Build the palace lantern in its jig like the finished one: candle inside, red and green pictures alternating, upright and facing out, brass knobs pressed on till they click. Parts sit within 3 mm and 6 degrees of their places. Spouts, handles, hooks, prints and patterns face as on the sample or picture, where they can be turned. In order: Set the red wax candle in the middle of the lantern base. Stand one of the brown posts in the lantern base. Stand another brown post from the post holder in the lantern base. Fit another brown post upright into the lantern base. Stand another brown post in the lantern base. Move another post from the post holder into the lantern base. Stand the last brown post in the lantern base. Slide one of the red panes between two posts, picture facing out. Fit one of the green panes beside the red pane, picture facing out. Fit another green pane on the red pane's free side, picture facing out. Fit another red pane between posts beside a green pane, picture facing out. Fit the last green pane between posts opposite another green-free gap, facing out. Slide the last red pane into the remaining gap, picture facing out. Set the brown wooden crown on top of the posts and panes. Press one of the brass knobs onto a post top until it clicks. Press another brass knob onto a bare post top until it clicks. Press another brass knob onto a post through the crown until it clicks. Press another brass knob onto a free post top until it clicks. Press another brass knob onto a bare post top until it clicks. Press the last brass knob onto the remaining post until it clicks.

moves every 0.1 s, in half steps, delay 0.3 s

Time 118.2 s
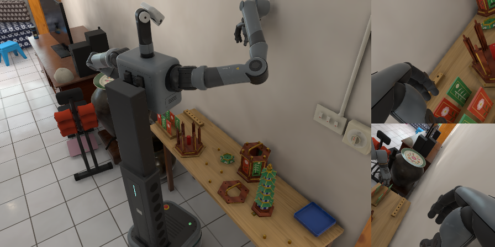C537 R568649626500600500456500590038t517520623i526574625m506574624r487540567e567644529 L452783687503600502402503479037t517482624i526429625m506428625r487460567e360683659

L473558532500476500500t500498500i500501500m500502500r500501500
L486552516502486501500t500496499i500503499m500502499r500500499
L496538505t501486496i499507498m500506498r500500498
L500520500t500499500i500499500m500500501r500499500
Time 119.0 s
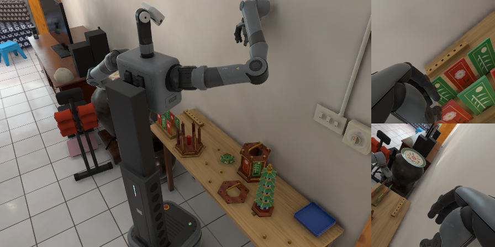C537 R568649626500600500456500590038t517520623i526574625m506574624r487540567e567644529 L440799700503600503415504447012t517466622i525439624m506438624r487460566e358701643

L502504501t500502501
L502508501
L500516500
L500524500
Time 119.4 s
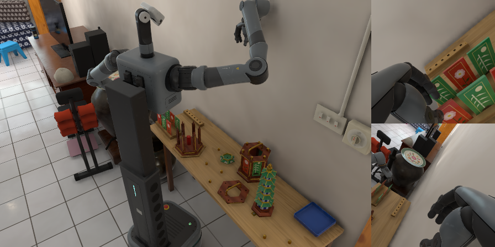C537 R568649626500600500456500590038t517520623i526574625m506574624r487540567e567644529 L440799700503600503415504447019t517471623i525435625m506435624r487460567e359701643

L499522502
L499516502
L500510500
hold
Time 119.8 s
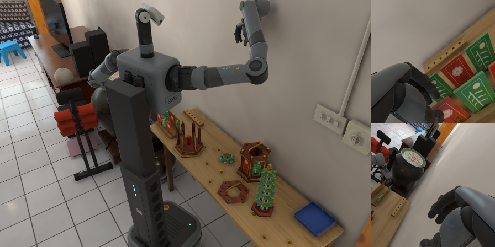C537 R568649626500600500456500590038t517520623i526574625m506574624r487540567e567644529 L440803700503600503415504447020t517471624i525435625m506435624r487460567e360703643

hold
Lt500498500i500501500m500501500
Lt500494500i499505500m500504500
Lm500505500
Lt500495500i499506500m500505500
